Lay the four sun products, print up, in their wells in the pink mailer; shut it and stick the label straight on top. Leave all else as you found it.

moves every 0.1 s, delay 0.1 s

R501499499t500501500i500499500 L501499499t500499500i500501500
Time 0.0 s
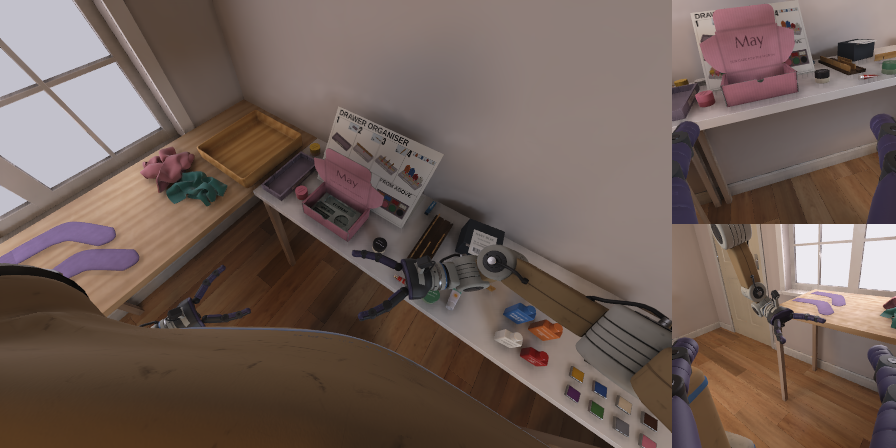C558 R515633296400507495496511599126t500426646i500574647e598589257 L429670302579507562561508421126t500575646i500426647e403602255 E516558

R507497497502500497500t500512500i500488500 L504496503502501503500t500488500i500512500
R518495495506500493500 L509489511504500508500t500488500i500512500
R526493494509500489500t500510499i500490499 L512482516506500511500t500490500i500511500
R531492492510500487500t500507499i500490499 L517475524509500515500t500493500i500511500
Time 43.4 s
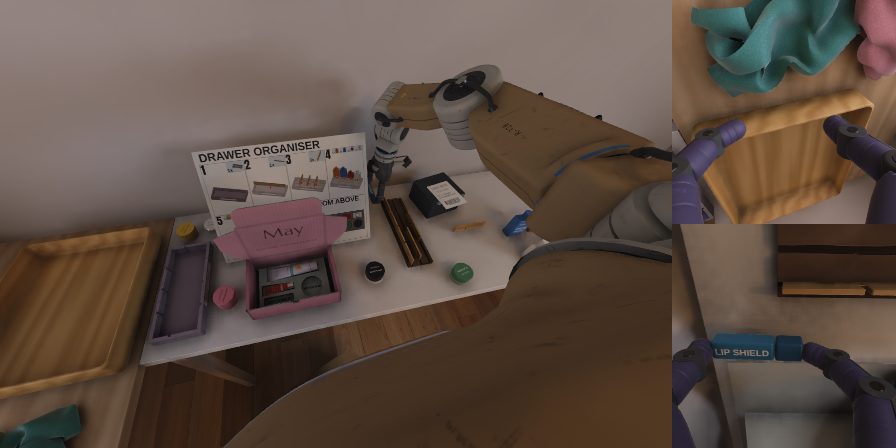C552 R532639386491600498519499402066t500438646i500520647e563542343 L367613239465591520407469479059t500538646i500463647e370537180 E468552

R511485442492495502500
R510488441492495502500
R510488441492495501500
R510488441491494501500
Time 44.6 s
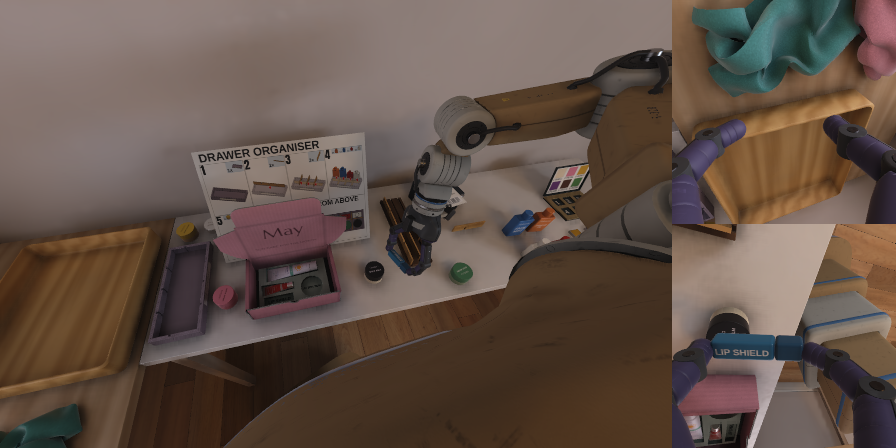C552 R539624314488595469548478415066t500438646i500520647e594538335 L366613240465591520407469479059t500538646i500463647e369537180 E468552

R453500477504473506500e439500525
R447503489506472506500e429499522
R444504496508472506500e426497514
R444504500508472505500
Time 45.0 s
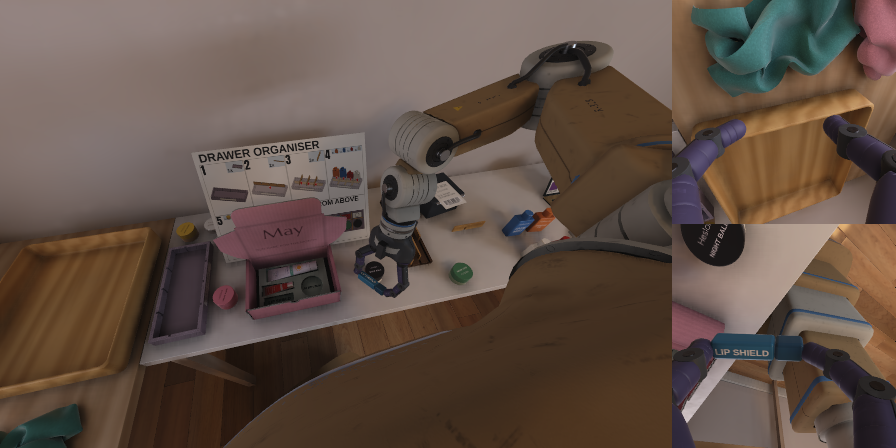C552 R516625306493596474582490443066t500438646i500521647e566538343 L367614240465591520407469479059t500538646i500463647e370537180 E468552

R445504501508472505500
R446504501508472504500
R445504501508471504500
R445504502508471503500
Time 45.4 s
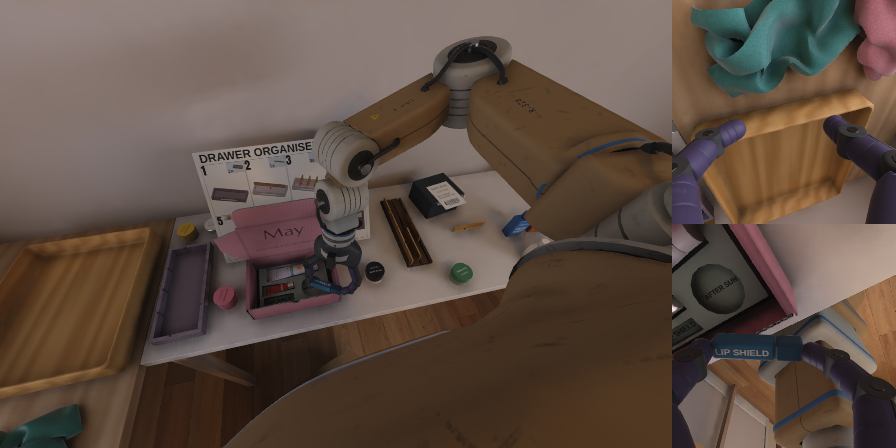C552 R495627307497598481597498477066t500438646i500521647e538537340 L367614239465591520407469479059t500538646i500463647e370537180 E468552

R446504502507472502500
R453503502506476502500
R464502502505481501500
R481501502503489501500
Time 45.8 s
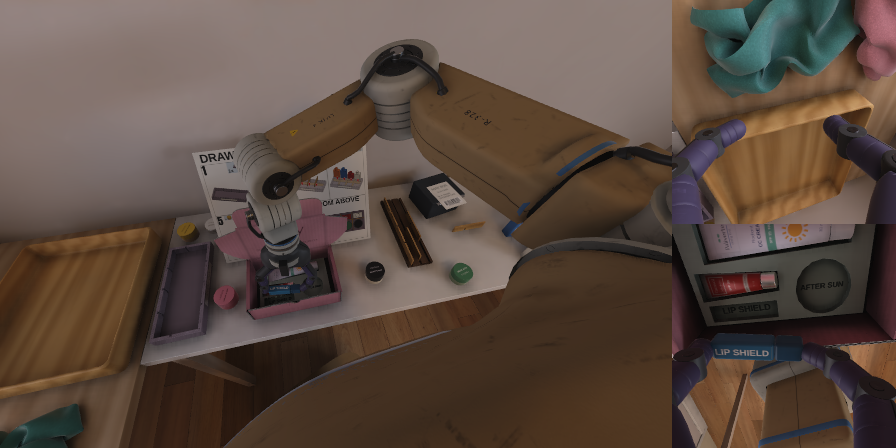C552 R473630308501599489599501515066t500438646i500521647e517536330 L367614239465591520407469479059t500538646i500463647e370537181 E468552

hold
hold
R502498500501501501500
hold
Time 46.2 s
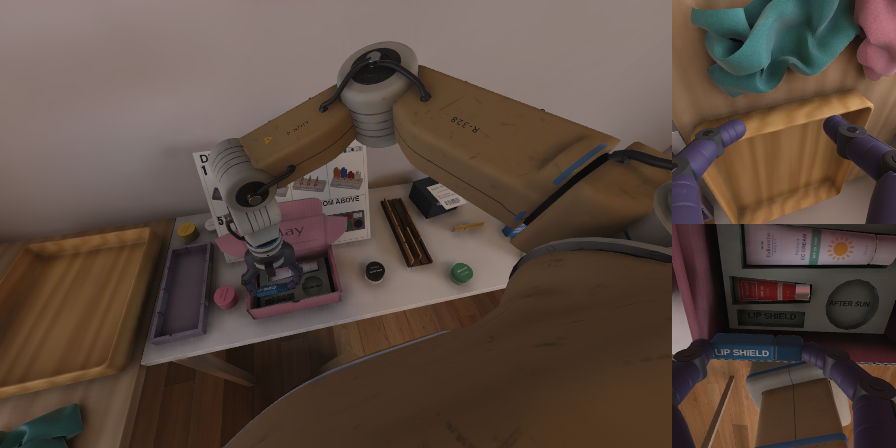C552 R470630308501600491598501521066t500438646i500521647e516536329 L367614240465591520407469479059t500538646i500463647e370537181 E468552

hold
hold
hold
R502500501
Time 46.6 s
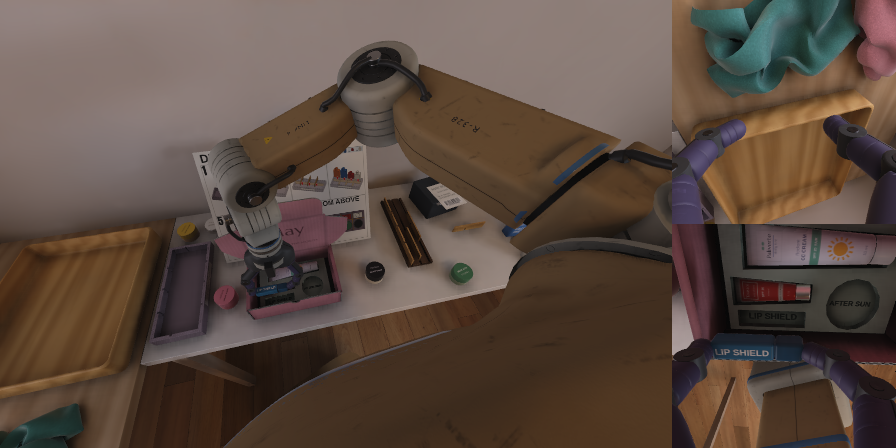C552 R470630308501600492598501520066t500438646i500521647e516536329 L367614240465591520407469479059t500538646i500463647e370537181 E468552

R503500501
hold
hold
hold
R503512499500499500500
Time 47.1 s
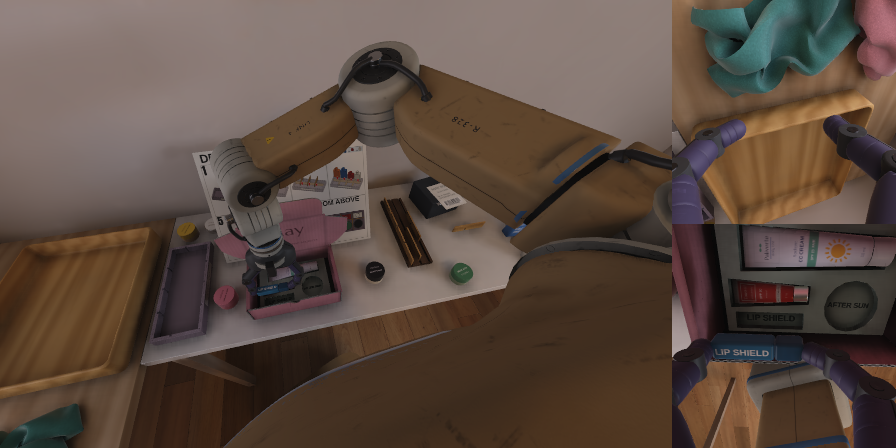C552 R470630309501600492598501520066t500438646i500521647e516536329 L367614240465591520407469479059t500538646i500463647e370537180 E468552

R504525499500499499500
R504526499500499499500
R503521499
R502511500
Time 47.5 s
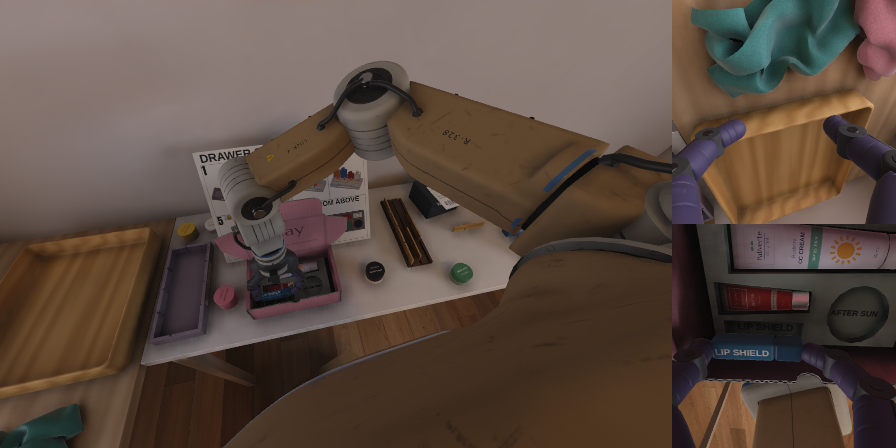C552 R471640308502600491598499522066t500438646i500521647e514543327 L367614240465591520407469479059t500538646i500463647e370537180 E468552

hold
R502499499
hold
hold
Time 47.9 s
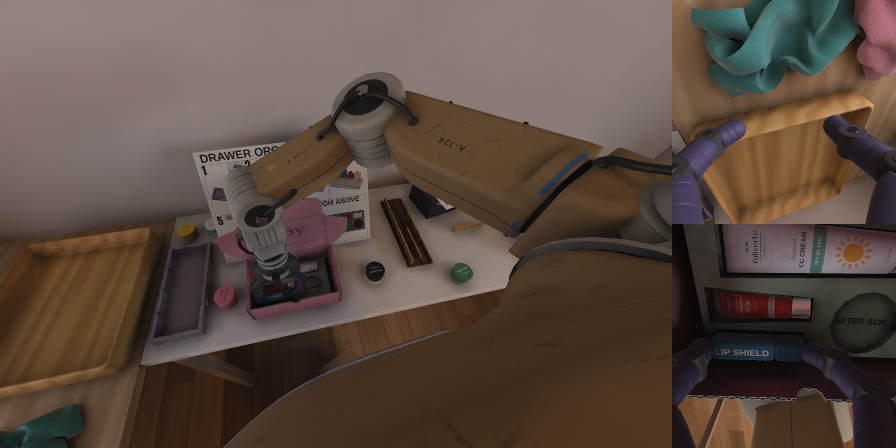C552 R471642308502600492598500522066t500438646i500521647e514544327 L367614240465591520407469479059t500538646i500463647e370537181 E468552

R502500500
R502502499
R502504499
R501504500
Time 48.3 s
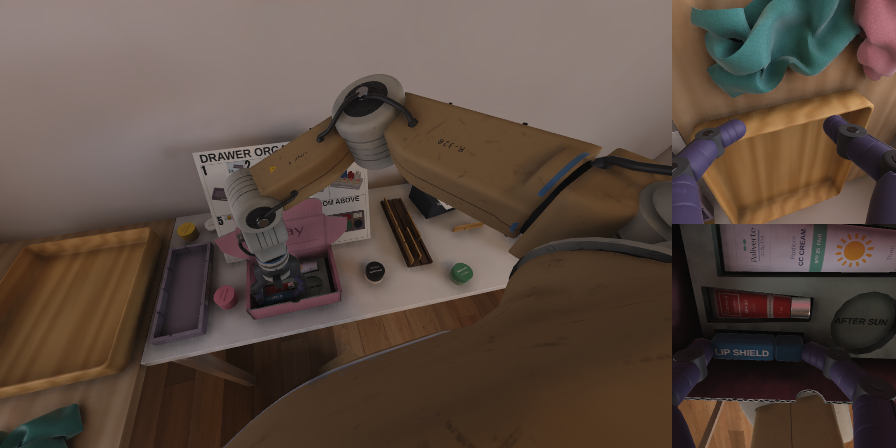C552 R472643308502600492598500521066t500438646i500521647e514545327 L367614240465591520407469479059t500538646i500463647e370537181 E468552

R501502500
Rt500507501
Rt500509501i500495498
Ri500495499
Rt500501501i500506500
Ri500506500
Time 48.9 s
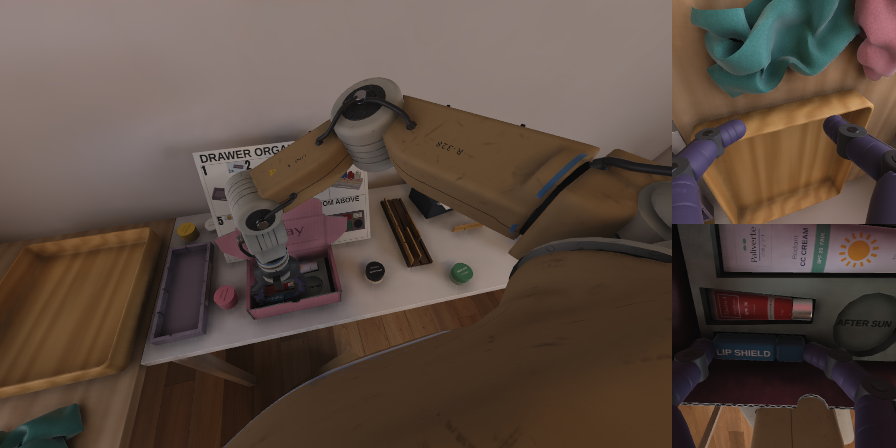C552 R471643308502600492598500522067t500439646i500522647e514545327 L367614240465591520407469479059t500538646i500463647e370537181 E468552

Rt500500501i500506500
Rt500497500i500507501
Rt500494499i500508502
hold
